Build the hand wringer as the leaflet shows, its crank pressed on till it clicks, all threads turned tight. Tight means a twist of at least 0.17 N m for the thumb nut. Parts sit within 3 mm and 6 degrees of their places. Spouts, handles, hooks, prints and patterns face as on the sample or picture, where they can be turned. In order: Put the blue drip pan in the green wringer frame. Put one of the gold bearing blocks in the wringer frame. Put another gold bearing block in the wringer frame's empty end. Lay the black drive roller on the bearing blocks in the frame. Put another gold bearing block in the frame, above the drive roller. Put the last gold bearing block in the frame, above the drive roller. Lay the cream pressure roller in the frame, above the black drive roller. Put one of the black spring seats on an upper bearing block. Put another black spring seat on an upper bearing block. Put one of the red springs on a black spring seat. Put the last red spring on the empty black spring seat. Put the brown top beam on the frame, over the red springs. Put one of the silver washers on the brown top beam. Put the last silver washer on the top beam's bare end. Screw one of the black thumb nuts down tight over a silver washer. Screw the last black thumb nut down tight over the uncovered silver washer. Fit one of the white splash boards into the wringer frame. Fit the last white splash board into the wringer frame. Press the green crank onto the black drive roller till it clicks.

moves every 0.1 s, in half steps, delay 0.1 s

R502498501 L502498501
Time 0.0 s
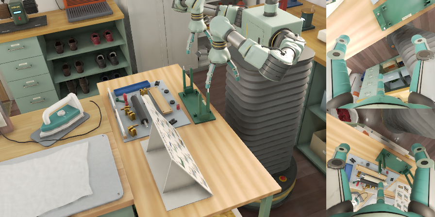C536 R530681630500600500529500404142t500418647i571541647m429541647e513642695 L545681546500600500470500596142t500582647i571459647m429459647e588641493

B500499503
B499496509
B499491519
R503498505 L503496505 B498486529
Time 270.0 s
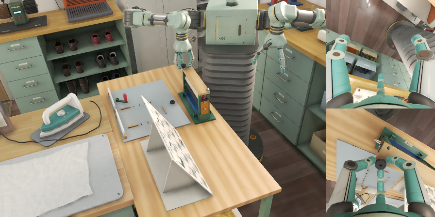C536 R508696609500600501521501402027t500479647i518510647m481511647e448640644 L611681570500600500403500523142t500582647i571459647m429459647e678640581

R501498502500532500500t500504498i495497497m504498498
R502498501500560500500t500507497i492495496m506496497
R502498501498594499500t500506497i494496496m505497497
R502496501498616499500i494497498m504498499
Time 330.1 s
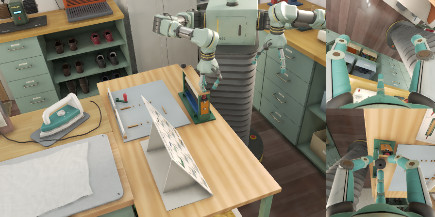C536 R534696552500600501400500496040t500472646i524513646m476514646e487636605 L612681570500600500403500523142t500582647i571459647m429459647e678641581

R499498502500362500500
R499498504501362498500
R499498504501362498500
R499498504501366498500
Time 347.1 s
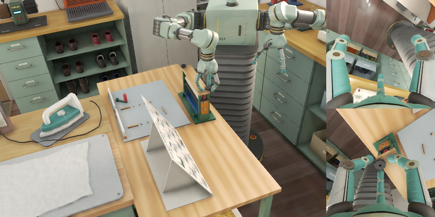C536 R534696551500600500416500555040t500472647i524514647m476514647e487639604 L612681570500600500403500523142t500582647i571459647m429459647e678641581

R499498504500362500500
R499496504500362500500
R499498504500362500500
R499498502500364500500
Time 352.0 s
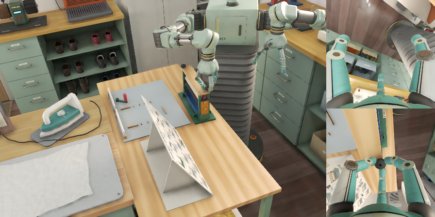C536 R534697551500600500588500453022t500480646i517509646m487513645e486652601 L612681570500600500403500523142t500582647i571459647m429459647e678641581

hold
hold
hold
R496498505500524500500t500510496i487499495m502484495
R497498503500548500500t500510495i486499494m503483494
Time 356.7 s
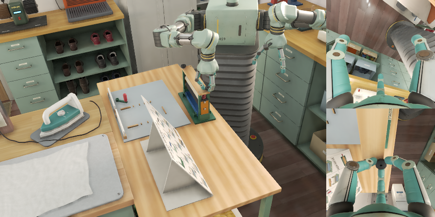C536 R534697551500600500596500471022t500482646i518508646m486512645e486651601 L611681570500600500403500523142t500582647i571459647m429459647e678641581

Rt500509496i486497494m506491496
Rt500511495i484497493m507490495
R501496504i483498493m507489495
hold
Rt500508496i488497495m506493496
Rt500503499i496499499m502497499
Rt500499500i501500500m499500500
Rt500498500i502501500m498501500
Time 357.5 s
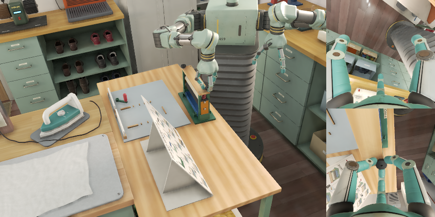C536 R534697551500600500593501463024t500481647i519507646m485512645e486652601 L611681570500600500403500523142t500582647i571459647m429459647e678641581

Rt500497500i503502500m497501500
Rt500496500i504503500m497502500
Rt500494500i503504500m495501501
Ri501504500m496500501
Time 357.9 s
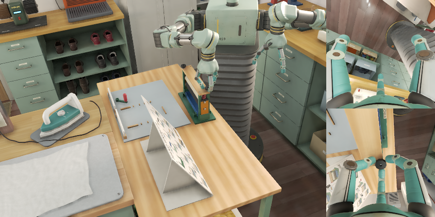C536 R534696551500600500593501462032t500476647i523510646m481514645e486652601 L612681570500600500403500523142t500582647i571459647m429459647e678641581

Rm496499501
hold
Ri500501500
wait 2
R499478504t500496500i504503500m495502500
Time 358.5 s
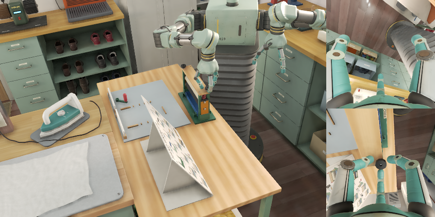C536 R534697551500600500593501462037t500473647i523513646m478513646e486652601 L612681570500600500403500523142t500582647i571459647m429459647e678641581

R495460505
R473448513500496500500m496502500
R445456524501490498500
R411478537501484498500
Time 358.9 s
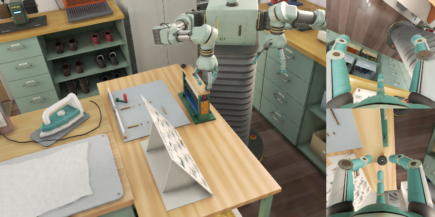C536 R530690553500600500593501464046t500469647i526515646m473515646e484647604 L612681570500600500403500523142t500582647i571459647m429459647e678641581

R387502545499482498500e411512556
R374522550501480498500e405526565
R371532551501480498500
R374534550501480498500
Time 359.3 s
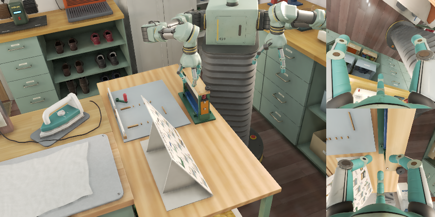C536 R510692560501600500597499475046t500469647i527516646m473515646e467649615 L611681570500600500403500523142t500582647i571459647m429459647e678641581

R376534550501482498500
R376532550501482498500
R375532552501480498500
R376534550501480498500
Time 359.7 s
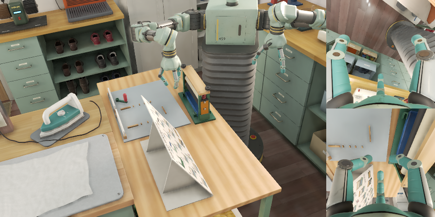C536 R488698568503600500599498487046t500469647i527516646m473515646e454653629 L611681570500600500403500523142t500582647i571459647m429459647e678641581

R376534550501480498500
R376534550500480500500
R376534550500480500500
R376534550500480500500
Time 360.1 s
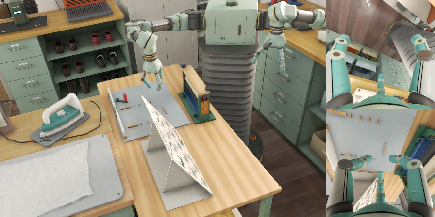C536 R466705577504600501600496499046t500469647i527516646m473515646e445656644 L611681570500600500403500523142t500582647i571459647m429459647e678641580

R376532548501480498500
R376532548501480498500
R376532548501482498500
R378532551498482499500
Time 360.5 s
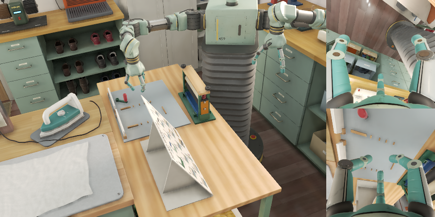C536 R444711585505600502599495511046t500469647i527516646m473515646e441658655 L611681570500600500403500523142t500582647i571459647m429459647e678641580

R378532551498480499500
R378532549498480499500
R381532547500480500500
R394528543500482500500
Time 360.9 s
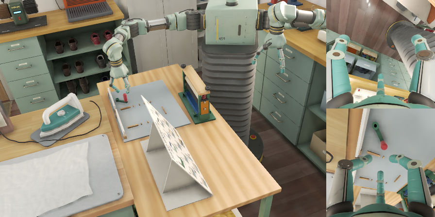C536 R422717593506600502597493522046t500469647i527516646m473515646e439660660 L611681570500600500403500523142t500582647i571459647m429459647e678641580

R411522537500484500500
R434516527
R455510520500492500500
R473504513
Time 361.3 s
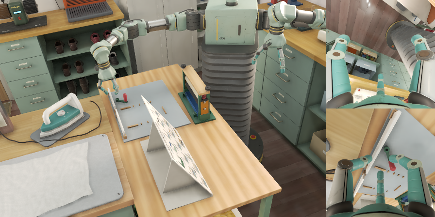C536 R408721598507600502595493529046t500469647i527516646m473515646e439661659 L611681570500600500403500523142t500582647i571459647m429459647e678641580

R485502508499496502500
R495498505
R499498504
hold
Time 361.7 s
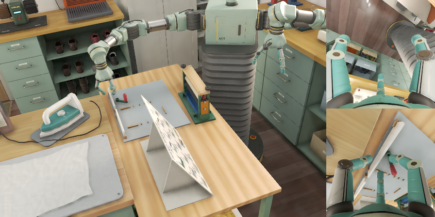C536 R406722599506600502595493531046t500469647i527516646m473515646e439661659 L611681570500600500403500523142t500582647i571459647m429459647e678641580

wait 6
R506496502
R506494500
hold
hold
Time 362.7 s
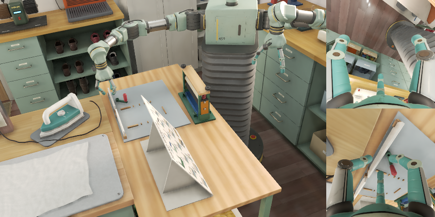C536 R406722599506600502595493531046t500469647i527516646m473515646e439661659 L611681570500600500403500523142t500582647i571459647m429459647e678641580

hold
R503508503
R503520503
R505532504
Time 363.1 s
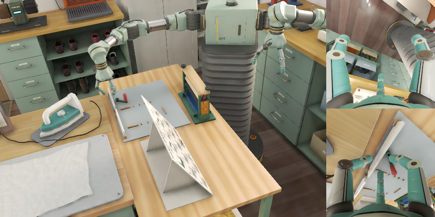C536 R406723599506600502595493531046t500469647i527516646m473515646e439662659 L611681570500600500403500523142t500582647i571459647m429459647e678641580

R504536501498498499500
R504534501
R504526501
R504518501
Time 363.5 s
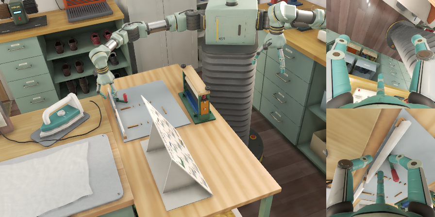C536 R406730599507600502595493532046t500469647i527516646m473515646e439665659 L611681570500600500403500523142t500582647i571459647m429459647e678641580

R504510501
hold
hold
hold
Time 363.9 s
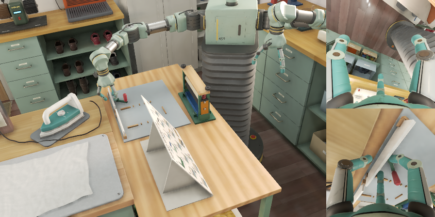C536 R407732599507600502595493532046t500469647i527516646m473515646e439666659 L611681570500600500403500523142t500582647i571459647m429459647e678641580

Rt500504501i497498501m503498501
hold
Rt500504501i497498501m504498501
Rt500505501i496497500m505498500
Rt500505501i496497499m505498499
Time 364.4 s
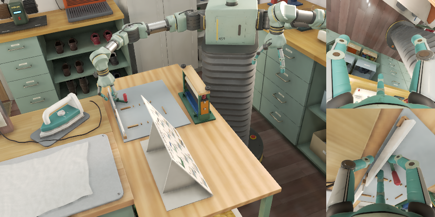C536 R407732599507600502595493532037t500474648i523513647m477513647e439666659 L611681570500600500403500523142t500582647i571459647m429459647e678641580

Rt500505501
Rt500505500
Rt500506500i499500500
Rt500507499
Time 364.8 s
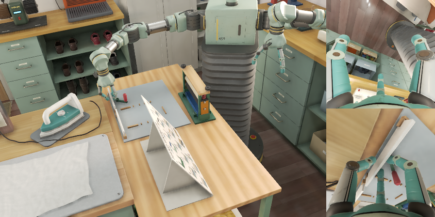C536 R407731599507600502595493532028t500481649i521511646m480512647e439666659 L611681570500600500403500523142t500582647i571459647m429459647e678641580

Rt500507498
Rt500508498
Rt500508498
Rt500507498
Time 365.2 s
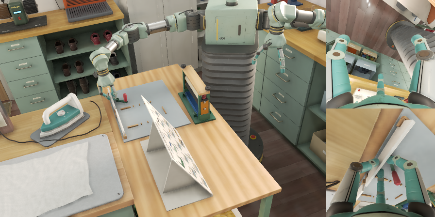C536 R407731599507600502595493532022t500490647i520512647m480512647e439666659 L611681570500600500403500523142t500582647i571459647m429459647e678641580

Rt500508497
Rt500509496i499498500m500498500
R503496503t500509496i499497500
Rt500509496i498495499m500495500
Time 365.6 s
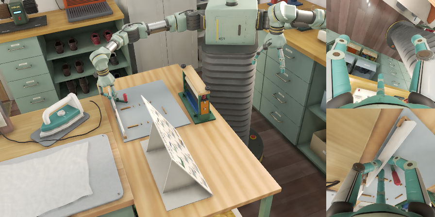C536 R406732599507600502595493532020t500494646i520513647m480513647e439666659 L611681570500600500403500523142t500582647i571459647m429459647e678641580

Ri498493499m500493500
Rt500509495i498492498m501493499
Rt500510495m501493498
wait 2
R503488503
R503476503
R504464501
R504456501
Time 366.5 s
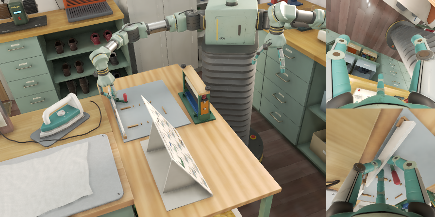C536 R406730599507600502595493532020t500494646i520512647m480512647e439665659 L611681570500600500403500523142t500582647i571459647m429459647e678641580

R504456501
R503460503
R501470502
R503480503
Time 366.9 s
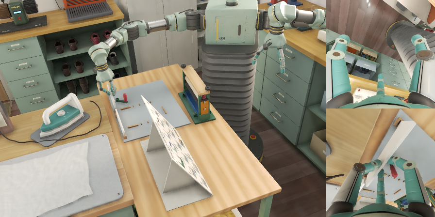C536 R407723599506600502595493532020t500494646i520512647m480512647e439662659 L611681570500600500403500523142t500582647i571459647m429459647e678641580

hold
hold
hold
R504480501499494502500
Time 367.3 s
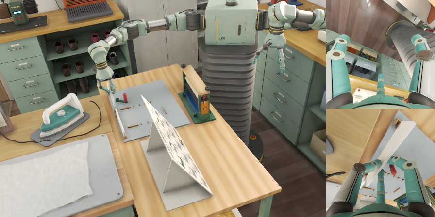C536 R407722599507600502595493532020t500494646i520512647m480512647e439661659 L611681570500600500403500523142t500582647i571459647m429459647e678641580

R504462501499488502500
R504438501497478503500
R503420503496470505500
R505404504496460507500
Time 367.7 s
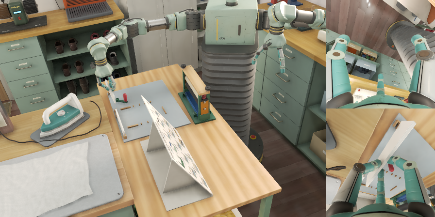C536 R407713599505600501591495542020t500494646i520512647m480512647e439658660 L611681570500600500403500523142t500582647i571459647m429459647e678641580

R510392503498456508500
R523390500498454508500
R536392498498454508500
R557404497498454508500
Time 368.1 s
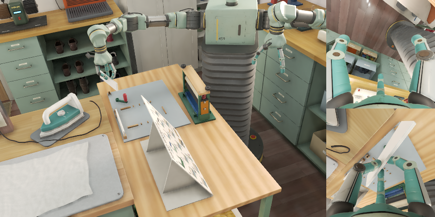C536 R409695599500600500576500565020t500494646i520512647m480512647e440649662 L611681570500600500403500523142t500582647i571459647m429459647e678641580

R575418498499454510500
R594440498500454508500
R605458496502454509500
R612476494502454509500
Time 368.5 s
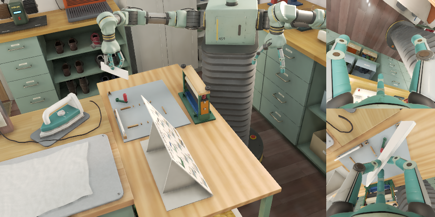C536 R423684598495600498555504583020t500494646i520512647m480512647e440644666 L611681570500600500403500523142t500582647i571459647m429459647e678641580

R614484495502454509500
R614490495502454509500
R614490495502454507500
R616490493502454507500
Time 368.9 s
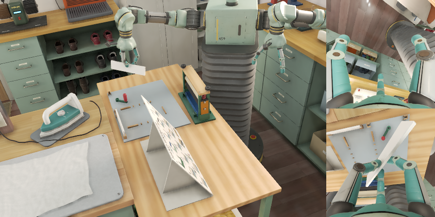C536 R442682597489599497530506595020t500494646i520512647m480512647e440643666 L611681570500600500403500523142t500582647i571459647m429459647e678641580

R616490495504454507500
R614490495504454509500
R614490495506454510500
R614492495506454510500
